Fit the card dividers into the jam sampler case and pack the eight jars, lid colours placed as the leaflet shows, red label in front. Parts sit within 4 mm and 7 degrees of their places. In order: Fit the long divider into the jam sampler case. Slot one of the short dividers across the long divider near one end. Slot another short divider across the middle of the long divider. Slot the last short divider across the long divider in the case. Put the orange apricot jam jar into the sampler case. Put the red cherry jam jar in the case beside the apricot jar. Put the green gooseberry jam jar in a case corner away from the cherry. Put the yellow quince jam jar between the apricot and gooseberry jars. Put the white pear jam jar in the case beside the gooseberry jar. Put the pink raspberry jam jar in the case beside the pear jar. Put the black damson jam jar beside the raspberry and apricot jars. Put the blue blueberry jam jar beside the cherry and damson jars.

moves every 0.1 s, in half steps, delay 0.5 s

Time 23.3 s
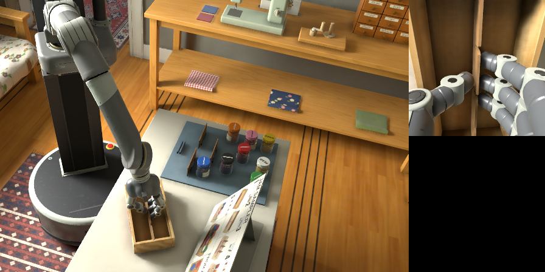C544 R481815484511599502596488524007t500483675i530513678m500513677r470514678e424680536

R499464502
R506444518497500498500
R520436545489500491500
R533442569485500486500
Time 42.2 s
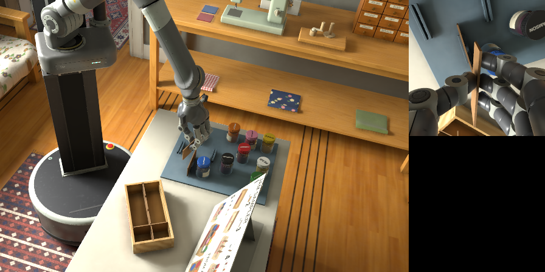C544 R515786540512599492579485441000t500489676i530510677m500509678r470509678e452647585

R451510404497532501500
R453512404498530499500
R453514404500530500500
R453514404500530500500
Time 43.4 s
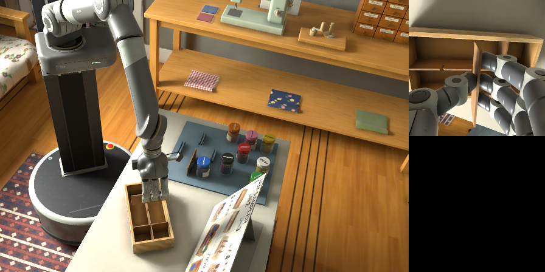C544 R485795482504599487525487404000t500489676i530510677m500509678r470509678e449665560

R501510503502500492500
R500516504506498487500
R496514500504498490500
R495510497
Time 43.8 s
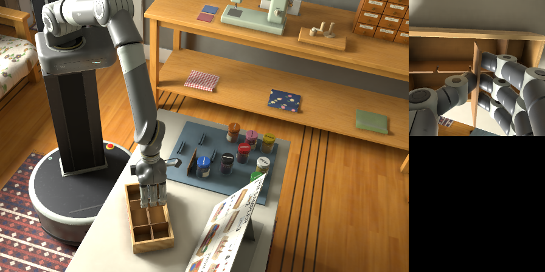C544 R485797481504599486525486404000t500489676i530510677m500509678r470509678e449666559

R496510500
R496510500
R496510500501500503500
R500512500499500506500
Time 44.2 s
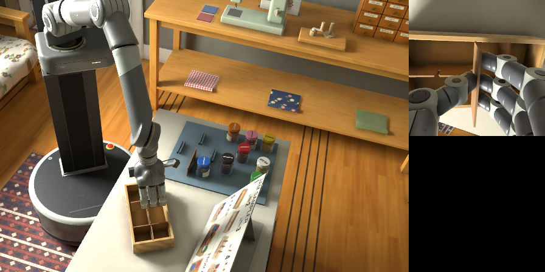C544 R485799481510599489525487404000t500489676i530510677m500509678r470509678e445666555

R506516501498500508500
R506520501496500510500
R503522499498500508500
R502524501
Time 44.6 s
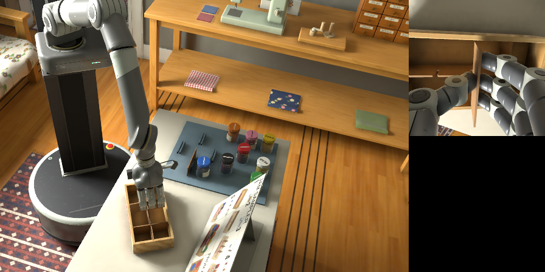C544 R484801481509599489525487404000t500489676i530510677m500509678r470509678e445667555

R500524500
R499524502
R500526500
R500526500
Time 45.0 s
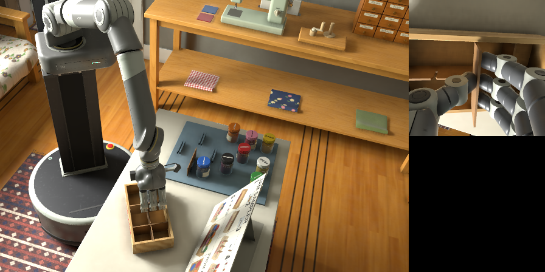C544 R485805481503599487526487404000t500489676i530510677m500509678r470509678e450672557

R500526500
R500522500
R500512500
hold
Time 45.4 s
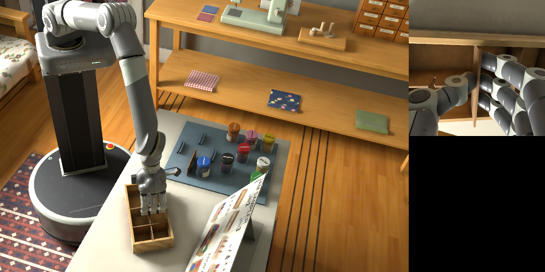C544 R485810481503599487526487404000t500489676i530510677m500509678r470509678e451675555

hold
Rt500509496i500496499m500494498r500495498
Rt500499500i500499500m500499500r500499500
Rt500498500i500501500m500501500r500502500
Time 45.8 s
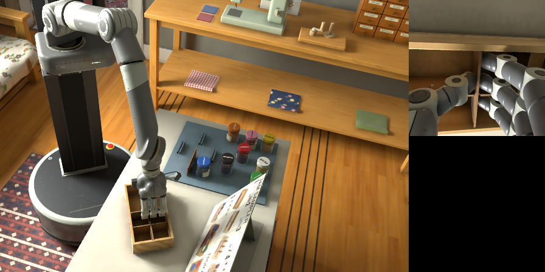C544 R485814481503599487526487404000t500489675i530510677m500509678r470509678e451678554

Rt500498500i500503500m500503500r500503500
Rt500497500i500504500m500504500r500504500
Rt500492500i500509500m500509500r500508500
Rt500491500m500509500r500508500
Rt500493500
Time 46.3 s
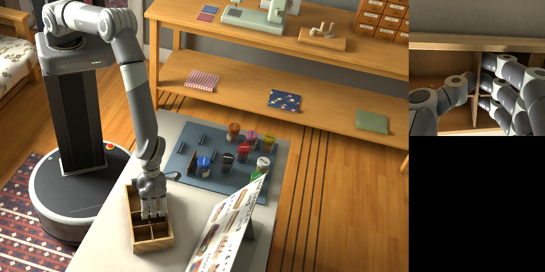C544 R485814481503599487526487404000t500487676i530510678m500510678r470510678e451678554

Rm500503500
Rr500502500
R500488500
R500464500
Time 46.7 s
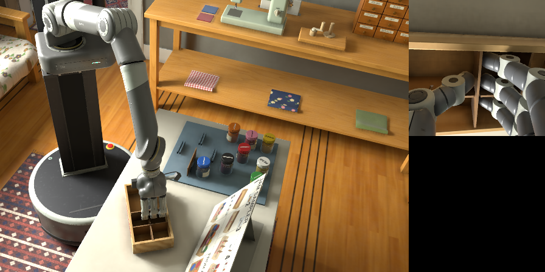C544 R485814481503599487526487404010t500482676i530517678m500516678r470515678e451678554

R505446508500508500500
R511442523500522500500
R519454535500530500500
R521470539502534501500
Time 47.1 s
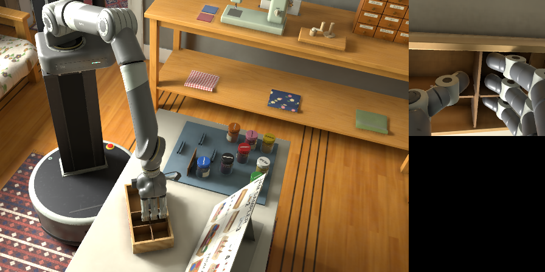C544 R485813481503599487526487404020t500477676i530520678m500521678r470520678e451677555

R521482539502534501500
R521486539500534500500
R521486539500536500500
R521486539501536503500
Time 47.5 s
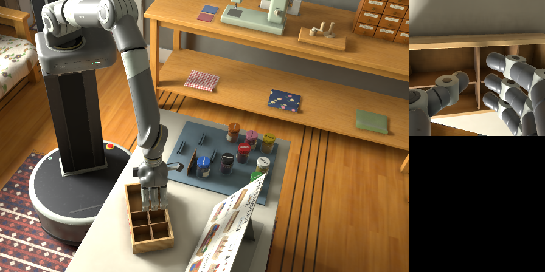C544 R487801486502599486512486402020t500477676i530520678m500521678r470521678e453668562

R523488540501536503500
R523490540500534500500
R521490539500534500500
R521490539500536500500
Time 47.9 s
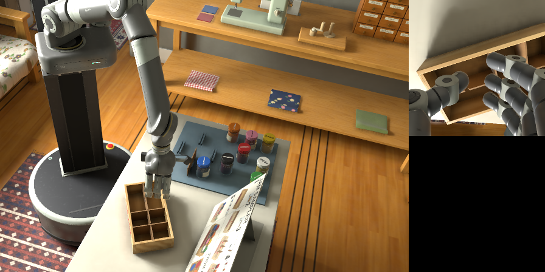C544 R491797495499599487485487402020t500477676i530520678m500521678r470521678e459666572

R521492539500536500500
R520494540501534503500
R520494540501534503500
R521496539500534500500
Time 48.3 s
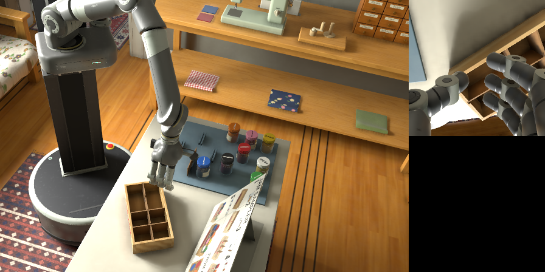C544 R496794503495599488459487410020t500477676i530520678m500521678r470521678e464665581

R521496539500534500500
R520498540500536500500e520510540
R523498540500536500500
R523498540500534500500
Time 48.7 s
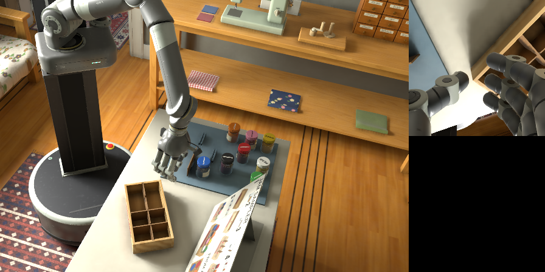C544 R501791513491599490436486425020t500477676i530520678m500521678r470521678e468666590

R521500539500534500500
R520502540502534501500
R523502540502534501500
R523502540500536500500
